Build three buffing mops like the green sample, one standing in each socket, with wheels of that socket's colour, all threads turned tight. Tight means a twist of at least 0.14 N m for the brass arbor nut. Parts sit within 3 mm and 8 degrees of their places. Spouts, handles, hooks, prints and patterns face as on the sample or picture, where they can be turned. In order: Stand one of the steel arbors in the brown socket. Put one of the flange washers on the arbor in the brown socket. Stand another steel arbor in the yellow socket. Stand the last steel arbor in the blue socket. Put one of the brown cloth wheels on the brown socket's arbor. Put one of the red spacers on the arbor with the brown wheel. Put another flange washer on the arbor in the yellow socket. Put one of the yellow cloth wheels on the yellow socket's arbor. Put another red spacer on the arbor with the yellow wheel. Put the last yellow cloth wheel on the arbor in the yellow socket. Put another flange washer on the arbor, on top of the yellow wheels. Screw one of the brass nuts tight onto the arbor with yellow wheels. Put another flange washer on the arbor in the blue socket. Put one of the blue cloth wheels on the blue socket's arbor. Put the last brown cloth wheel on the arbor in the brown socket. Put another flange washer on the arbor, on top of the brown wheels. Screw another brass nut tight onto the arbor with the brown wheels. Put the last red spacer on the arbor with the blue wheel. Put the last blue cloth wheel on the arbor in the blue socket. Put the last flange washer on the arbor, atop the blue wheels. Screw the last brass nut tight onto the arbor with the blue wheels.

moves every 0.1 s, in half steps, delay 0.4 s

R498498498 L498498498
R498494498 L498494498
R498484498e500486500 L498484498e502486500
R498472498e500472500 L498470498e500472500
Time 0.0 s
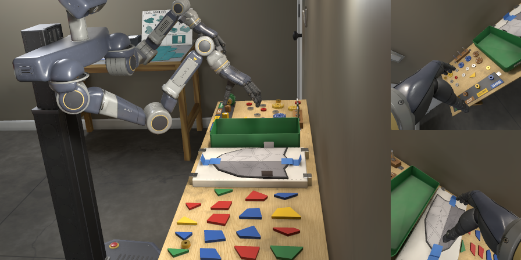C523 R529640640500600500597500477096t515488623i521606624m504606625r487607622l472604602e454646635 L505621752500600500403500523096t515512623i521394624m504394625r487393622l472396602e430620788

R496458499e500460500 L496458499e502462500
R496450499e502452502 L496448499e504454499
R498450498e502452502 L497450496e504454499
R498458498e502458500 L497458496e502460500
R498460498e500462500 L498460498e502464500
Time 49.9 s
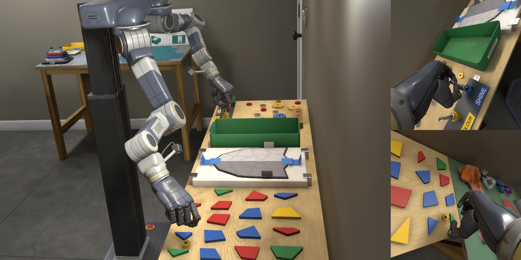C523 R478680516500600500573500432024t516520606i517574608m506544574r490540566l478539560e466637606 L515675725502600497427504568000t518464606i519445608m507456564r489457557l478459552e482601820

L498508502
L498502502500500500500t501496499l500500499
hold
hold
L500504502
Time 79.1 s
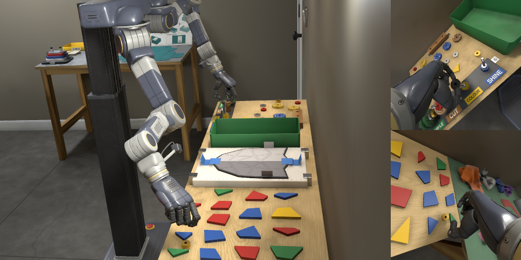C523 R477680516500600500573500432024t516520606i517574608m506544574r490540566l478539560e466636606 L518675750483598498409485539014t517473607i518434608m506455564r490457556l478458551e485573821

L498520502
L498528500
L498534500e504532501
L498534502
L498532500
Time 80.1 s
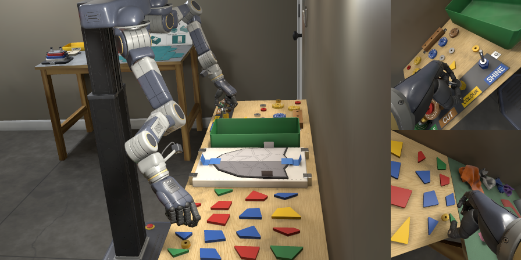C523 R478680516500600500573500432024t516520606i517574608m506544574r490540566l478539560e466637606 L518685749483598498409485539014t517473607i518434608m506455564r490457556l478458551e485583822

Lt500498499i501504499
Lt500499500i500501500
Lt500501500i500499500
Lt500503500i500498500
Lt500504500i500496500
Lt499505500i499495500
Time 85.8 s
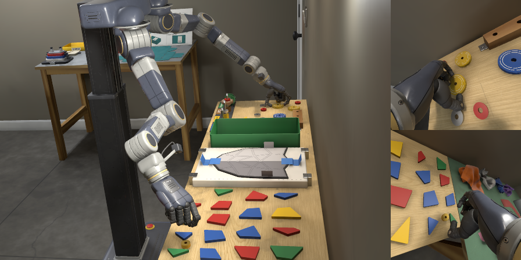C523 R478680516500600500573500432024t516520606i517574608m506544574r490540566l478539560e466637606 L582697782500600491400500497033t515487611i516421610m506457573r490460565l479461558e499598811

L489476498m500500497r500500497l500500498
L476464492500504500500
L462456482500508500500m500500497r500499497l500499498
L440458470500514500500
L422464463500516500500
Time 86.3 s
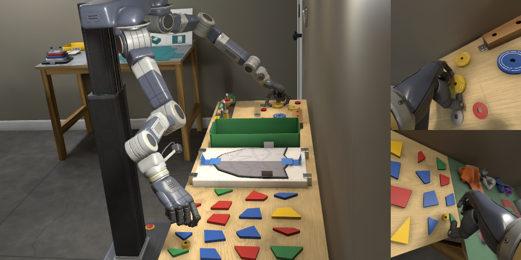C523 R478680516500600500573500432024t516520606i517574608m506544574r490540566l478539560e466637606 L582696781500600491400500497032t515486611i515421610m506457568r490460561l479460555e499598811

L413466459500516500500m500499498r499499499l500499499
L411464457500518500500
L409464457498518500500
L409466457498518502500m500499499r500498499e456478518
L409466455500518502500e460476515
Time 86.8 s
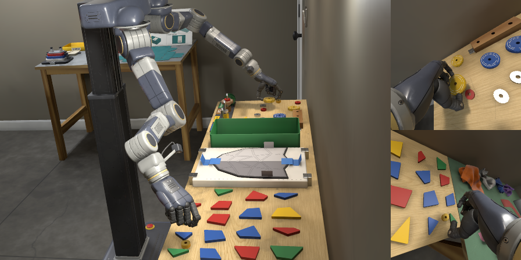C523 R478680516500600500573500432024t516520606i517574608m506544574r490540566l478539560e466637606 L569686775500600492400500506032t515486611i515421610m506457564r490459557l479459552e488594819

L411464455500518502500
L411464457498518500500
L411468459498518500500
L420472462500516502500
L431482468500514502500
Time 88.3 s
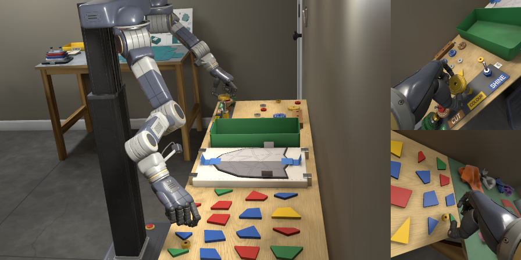C523 R478680516500600500573500432024t516520606i517574608m506544574r490540566l478539560e466637606 L518670749497600492408500539033t515486611i515421610m506455562r490457556l478458551e457592827

L498510500
L498510500
L498506502
hold
hold
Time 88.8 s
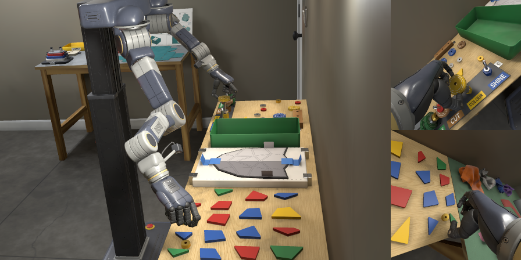C523 R478680516500600500573500432024t516520606i517574608m506544574r490540566l478539560e466637606 L518673750497600492408500539033t515486611i515421610m506455562r490457556l478458551e457594827

L498512500
L498526500
L498534500
L498536502
L498532502
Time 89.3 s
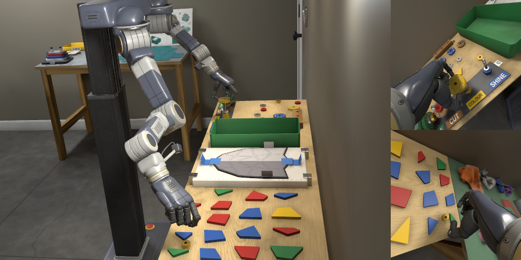C523 R478680516500600500573500432024t516520606i517574608m506544574r490540566l478539560e466637606 L518674750497600492408500539033t515486611i515421610m506455562r490457556l478458551e457595827

L498524500
L498512500
hold
hold
Lt501496499i500503499
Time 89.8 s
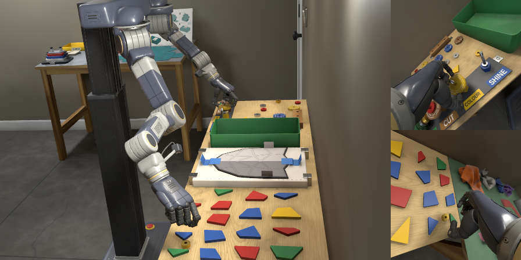C523 R478680516500600500573500432024t516520606i517574608m506544574r490540566l478539560e466637606 L518684750497600492408500539033t515486611i515421610m506455562r490457556l478458551e455604825

Lt500499500i500501500
Lt500501501i500499501
Lt500502504i500498504
Lt499503506i500497506
Lt500503506i500497506
Lt500501502i500498504m500501504r500501502l500501501
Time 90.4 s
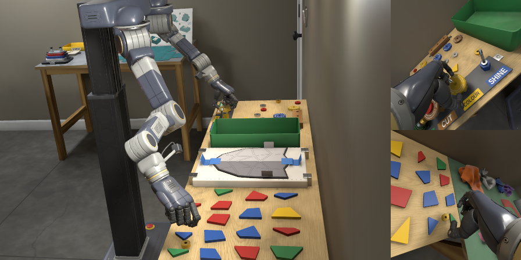C523 R478680516500600500573500432024t516520606i517574608m506544574r490540566l478539560e466637606 L518685750497600492408500539034t515486610i515421610m506455562r490457556l478458551e455604825

Lt501501501i500498502m500501506r500501504l501502505
Lt500501500r500503505l500501504
L498496502m500500506r500501506l501502504
L498492502t500501500m500500506l501502503
L498478500r500499503l501501503
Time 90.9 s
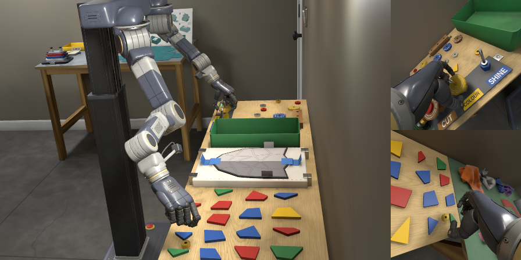C523 R478680516500600500573500432024t516520606i517574608m506544574r490540566l478539560e466637606 L518685750497600492408500539040t515490617i515416617m506455563r490457556l478458551e455604825

L498462500m500500503r500500502e516464509
L500442500r500500502e521444515
L507430505l500500501e519434513
L531450517500496500500r500501501l500500501
L561482532500494500500
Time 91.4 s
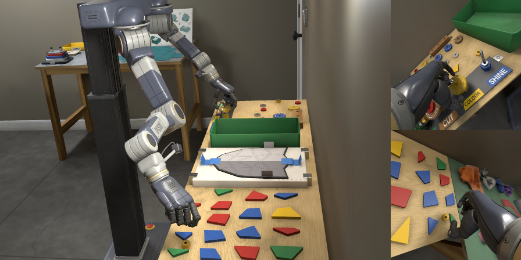C523 R478680516500600500573500432024t516520606i517574608m506544574r490540566l478539560e466637606 L518682750497600492408500539041t515491617i515415618m506456573r490459564l479461558e455602825

L576512541498492500500
L581532542498490500500
L581538544500490500500
L581538542500492500500
L579538543500492498500e567494478
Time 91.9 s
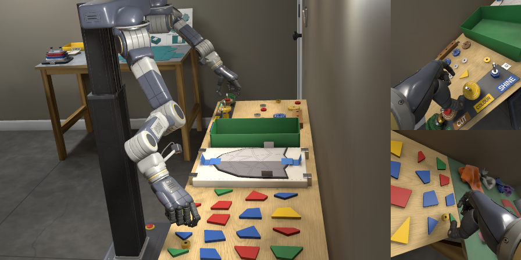C523 R477680516500600500573500432024t516520606i517574608m506544574r490540566l478539560e466637606 L525670753497600493407500537041t515491617i515415618m506456574r490460566l479461559e463587828

L579538543500492498500e565494476
L574540540500492500500e564500472
L565544535502492500500e563502468
L545542524502494498500
L523536516
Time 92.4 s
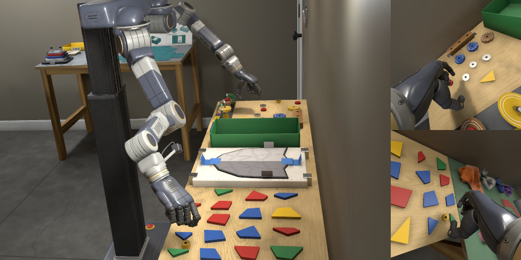C523 R478680516500600500573500432024t516520606i517574608m506544574r490540566l478539560e466637606 L549680765497600491404500529041t515491617i515415618m506456574r490460566l479461559e480585824

L507522507
hold
L496500501500498500500
hold
hold
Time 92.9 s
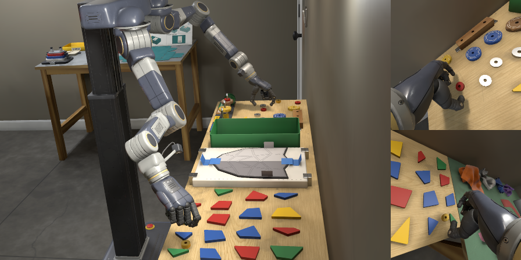C523 R478680516500600500573500432024t516520606i517574608m506544574r490540566l478539560e466637606 L564692773498600492403500524041t515491617i515415618m506456574r490460566l479461559e495587816

L498502500t500498496i500504493
L498506500t501489489i501511489
L498512500t501489490i501511491
L498516500t501490493i501505496
L498518500t500496498i501506498m500500499r500500499
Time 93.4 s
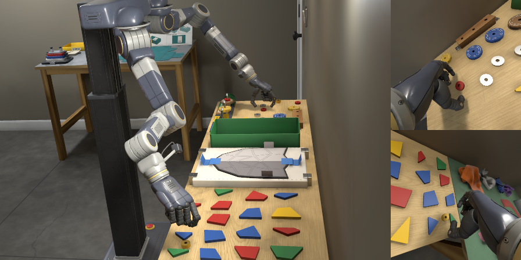C523 R478680516500600500573500432024t516520606i517574608m506544574r490540566l478539560e466637606 L564692773498600492403500523041t515491617i515415618m506456574r490460566l479461559e494588817

L498520500t500499500i500502500m500500501r500499500
L498516500t500499499i501505499m500500499
L498510500t501491497i502510497m500500497r500500498l500499498
Lt500500499i500501500m500501500r500501500l501500500
Lt500501501i499496501m500500502r500500501l500500501
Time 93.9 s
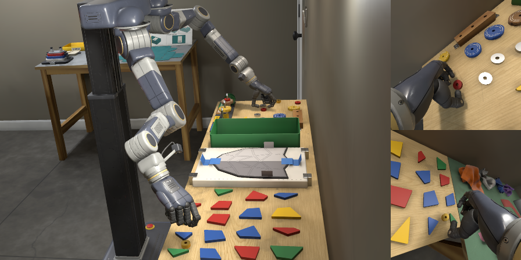C523 R478680516500600500573500432024t516520606i517574608m506544574r490540566l478539560e466637606 L564696773498600492403500523022t516479606i517427607m506456574r490460566l479461559e494591816

Lt500504502
hold
Lt501497500i501504500
Lt501495500
hold
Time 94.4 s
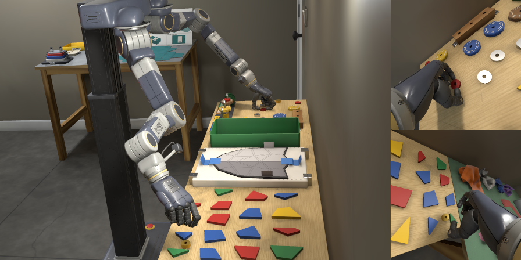C523 R478680516500600500573500432024t516520606i517574608m506544574r490540566l478539560e466637606 L564699773498600492403500523017t516476605i517432607m506457573r490460566l479461559e494594816

Lt500497500i500504501
Li500504501
Lt500502500i499500500
Lt500500499i500501498m500500499r500500499l501500499
Lt500498498i500503497m500500497r500500497l501500497
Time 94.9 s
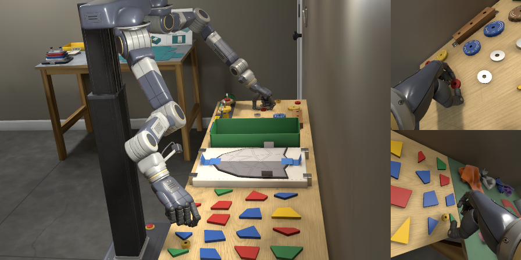C523 R478680516500600500573500432024t516520606i517574608m506544574r490540566l478539560e466637606 L564699773498600492403500523014t517474607i518433607m506456575r490460566l478461560e494594816

Lt500496498i501505498
Lm500500497r500500497l501500497
Lt500497500m500500497r500500497l500500497
Lm500500497r500500497
Lm500500497r500500497l500500498
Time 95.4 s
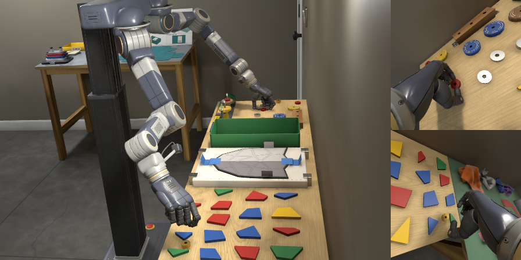C523 R478680516500600500573500432024t516520606i517574608m506544574r490540566l478539560e466637606 L564699773498600492403500523013t517473606i518435607m506456574r490460565l479461559e494594816

Lt500497499m500500497r500500497l500499498
hold
Lm500500497r500499498l500499498
L496490501
L493478497
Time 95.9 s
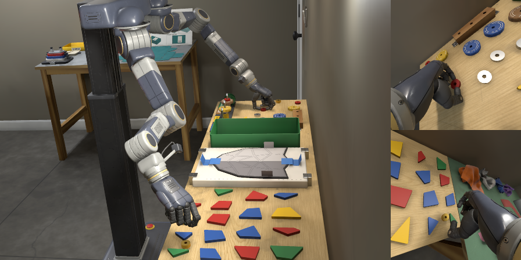C523 R478680516500600500573500432024t516520606i517574608m506544574r490540566l478539560e466637606 L564699773498600492403500523012t517472606i518435607m506456569r490460561l479461555e494594816

L484466493500502498500m500499498r499499499l500499499
L471458487500504500500
L451456478500506500500
L436456469500508500500
L427456464500508500500
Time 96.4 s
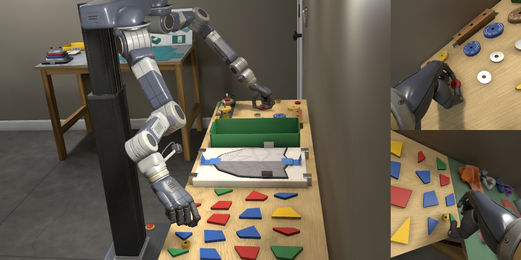C523 R478680516500600500573500432024t516520606i517574608m506544574r490540566l478539560e466637606 L563697773498600492403500523012t517472606i518435607m506456565r491459558l479459552e493592817

L422456463500508500500
L422456459498510500500
L422456459498510500500
L422458461500508502500e459488509
L424460463500508502500
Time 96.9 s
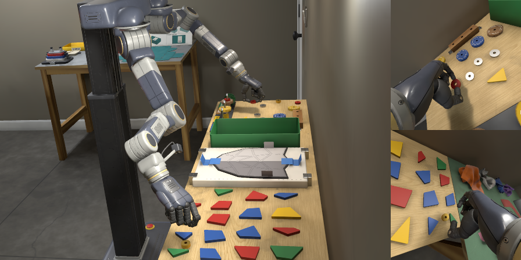C523 R478680516500600500573500432024t516520606i517574608m506544574r490540566l478539560e466637606 L550685766498600492404500528012t517472607i518435607m506455563r490458557l478459551e479591824

L433466467500508500500
L442478472500506500500
L456498479498504502500
L472514489
L487514494500502500500
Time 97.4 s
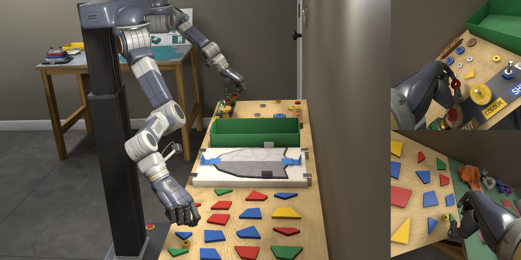C523 R478680516500600500573500432024t516520606i517574608m506544574r490540566l478539560e466637606 L528672755497600492407500536012t517472606i518435607m506455563r490458557l478459551e464589827

L496504499
hold
hold
L498504500
L498510502
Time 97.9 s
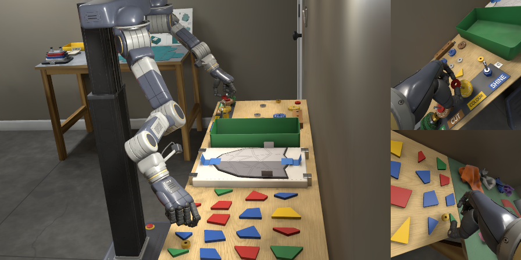C523 R478680516500600500573500432024t516520606i517574608m506544574r490540566l478539560e466637606 L518672750497600492408500540012t517472606i518435607m506455563r490458557l478459551e457594827

L498512502
L498510502
L498510500
L498510500
L498506502
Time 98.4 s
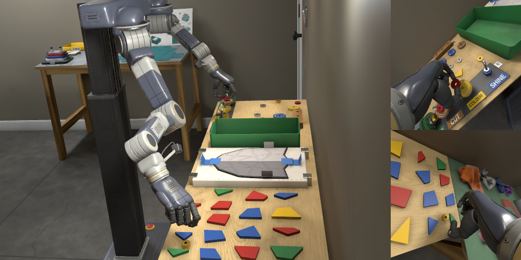C523 R478680516500600500573500432024t516520606i517574608m506544574r490540566l478539560e466637606 L518673750497600492408500540012t517472606i518435607m506455563r490458557l478459551e457595827

L498502502
hold
hold
L498508502
L498518500
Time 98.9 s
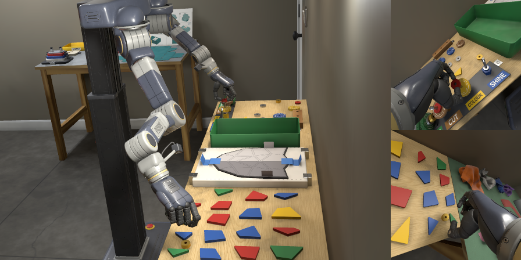C523 R478680516500600500573500432024t516520606i517574608m506544574r490540566l478539560e466637606 L518676750497600492408500540012t517472607i518435607m506455563r490458557l478459551e456597827

L498524500
L498526500
L498522502
L498516500
hold
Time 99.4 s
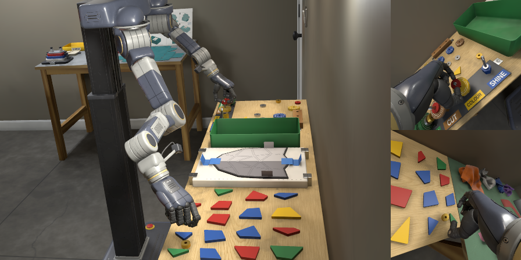C523 R478680516500600500573500432024t516520606i517574608m506544574r490540566l478539560e466637606 L518679750497600492408500540012t517472606i518435607m506455563r490458557l478459551e456599826

L498502500
hold
hold
Lt500498499i500504499r500499499
Lt500499500i500501500r500499500
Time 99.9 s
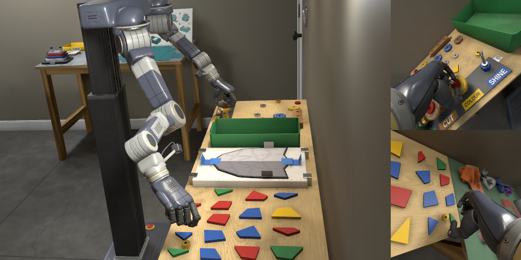C523 R478680516500600500573500432024t516520606i517574608m506544574r490540566l478539560e466637606 L518683750497600492408500540012t517472606i518435607m506455563r490458557l478459551e455603825

Lt500501500i500499500r500501500
Lt500503500i500498500r500501500
Lt500504500i500497500
Lt499505500i499496499
Lt498510501i498489500m500501505r500501504l500501501
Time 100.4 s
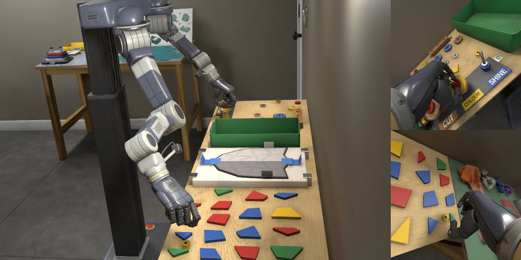C523 R478680516500600500573500432024t516520606i517574608m506544574r490540566l478539560e466637606 L518683750497600492408500540013t518472607i517434608m506455563r490458557l478458551e455603825

Lt497514509i498483510m500502507l501502505
Lm500502508l500501504
Lt497509508i499491508m500500506r500500505l500501503
L499504504t499505504l500500502
L500500502t499502502m500499502r500500504
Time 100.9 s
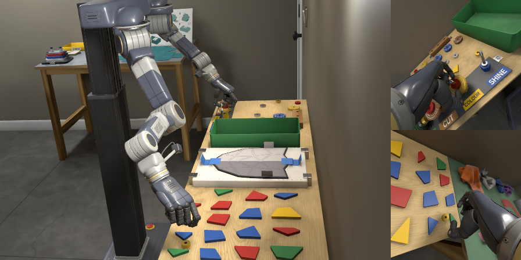C523 R478680516500600500573500432024t516520606i517574608m506544574r490540566l478539560e466637606 L518683750497600492408500540026t516481607i516426608m506456566r490459559l478459552e455603825

L500496502t501501501l501500502
L498482500m500500501
L498462500t501500500r500500501l500500502
L509442504500496500500
L524434508500490500500e528446511
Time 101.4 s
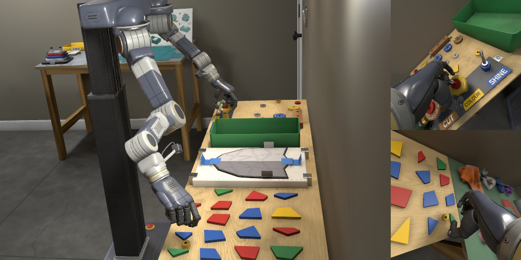C523 R478680516500600500573500432024t516520606i517574608m506544574r490540566l478539560e466637606 L518683750497600492408500540042t514492617i515414618m506456574r490460565l478460557e455603825

L555456512500484500500e545468504
L583486520500478500500
L596508525500476500500
L598518525500476500500
L596522525500476500500
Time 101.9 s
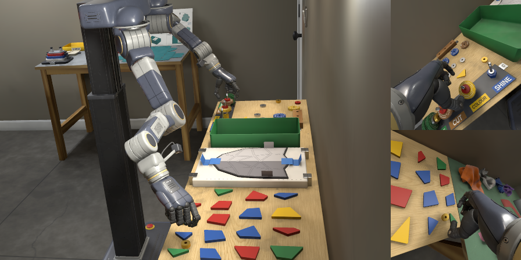C523 R477680516500600500573500432024t516520606i517574608m506544574r490540566l478539560e466637606 L523670751497600492406500535042t515492617i515414618m506456574r490460566l478460559e458594827

L594522526500476498500e555524478
L594522526500476498500
L596522524500476498500
L596522524500476498500
L594522526500476498500e560516463
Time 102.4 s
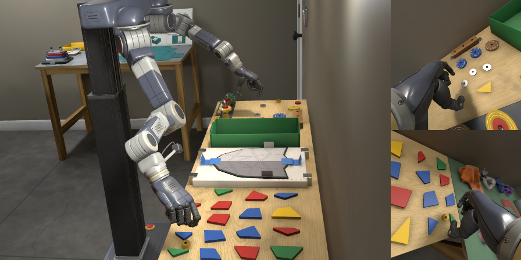C523 R478680516500600500573500432024t516520606i517574608m506544574r490540566l478539560e466637606 L550674757498600491401499513042t515492617i515414618m506456574r490460566l478460559e474598824

L594522526502476498500
L594520524502478498500
L590524525502478500500
L581528522502478500500e557512443
L558534516500484498500e542512452
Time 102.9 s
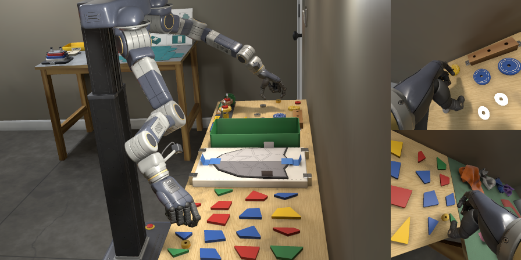C523 R478680516500600500573500432024t516520606i517574608m506544574r490540566l478539560e466637606 L577680764500600491401499490042t515492617i515414618m506456574r490460566l478460559e490604815

L532534510500492498500
L511522506
hold
L496498503502500498500
hold
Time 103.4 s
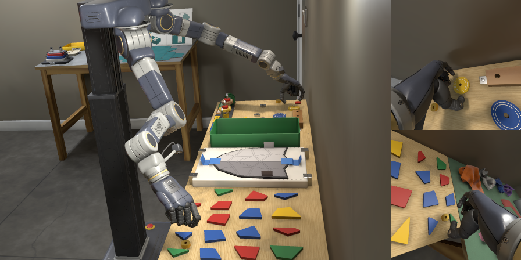C523 R478680516500600500573500432024t516520606i517574608m506544574r490540566l478539560e466637606 L598689769501600491404499472042t515492617i515414618m506456574r490460566l478460559e505608801

hold
L500510502
L500520502
L498522500
L498520500
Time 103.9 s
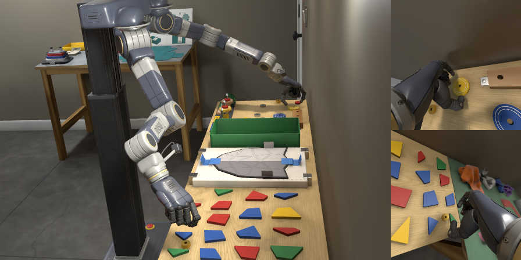C523 R478680516500600500573500432024t516520606i517574608m506544574r490540566l478539560e466637606 L599690770502600492404500471042t515492617i515414618m506456574r490460566l478460559e506609799

L498514500
L498508502
hold
hold
L498504500t500495492i500506492
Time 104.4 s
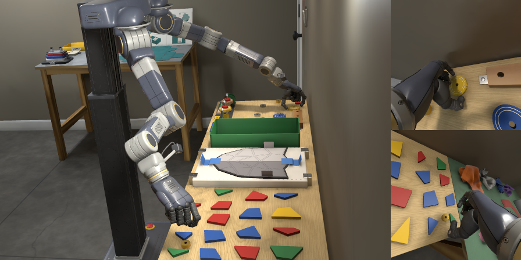C523 R478680516500600500573500432024t516520606i517574608m506544574r490540566l478539560e466637606 L599696770502600492404500472042t515492617i515414618m506456574r490460566l478460559e507612797

L498506500
L498508502t501495493i501505493
L498504502t501497497i501502498
Lt500498502i500502501m500500499r500500499
L498500500t499496502i500505501m500500497r500500497l501500498
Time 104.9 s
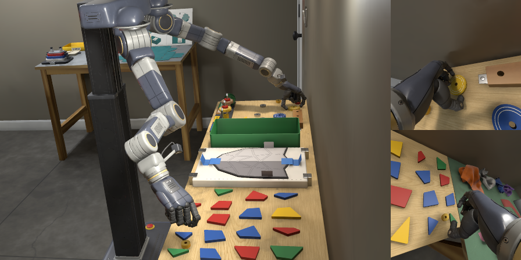C523 R478680516500600500573500432024t516520606i517574608m506544574r490540566l478539560e466637606 L599697769502600492404500472037t515489613i515418614m506456574r490460566l478460559e507613796

L498500500
Lt501495500i501505499m500500497r500500497l501499497
Lt501495499m500500497r500500497
Lm500500497r500500497l501500498
L498498500m500500497r500500497l500500498
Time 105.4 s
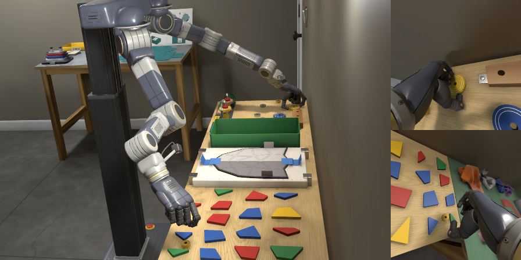C523 R478680516500600500573500432024t516520606i517574608m506544574r490540566l478539560e466637606 L599697770503600492404500472033t515486611i515421611m506456572r490460564l479460558e507613796

L494488499m500500497r500500497l500500498
L490476500
L477466498500506500500m500500497r500499497l500499498e485478529
L458458491500512500500e477476541
L434462485498516500500e458482550
L416468483498520500500m500499498r500499499l500499498e447484554
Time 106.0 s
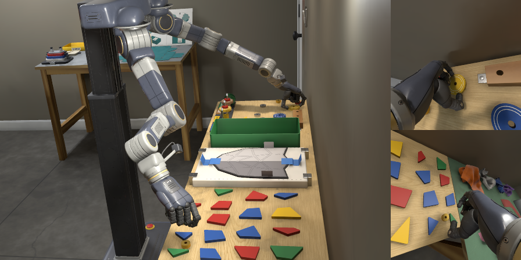C523 R478680516500600500573500432024t516520606i517574608m506544574r490540566l478539560e466637606 L598696769502600492404500472033t515486611i516421611m506456567r490460559l479460554e506613796

L407468478500524500500e442484553
L402468477500526500500e443484547
L400470477500526502500r499499499e443478543
L400470477500524502500e446474538
L402470477498524500500e447472534
